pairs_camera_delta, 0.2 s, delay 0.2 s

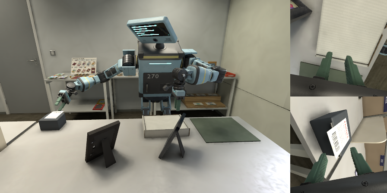R -636 75 1134, -10 71 -70, 1 -70 -71, 50. L 197 69 952, 0 95 32, -8 -32 95, 28. Base. Camera 536, 0 -95 -32

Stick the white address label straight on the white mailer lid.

R: position x=+7 y=+18 z=-19 rotation rx=-2.1 ry=+1.5 rz=+1.0 | L: position x=+0 y=+1 z=+0 | base forward=+0 left=+0 turn_left=+0.0
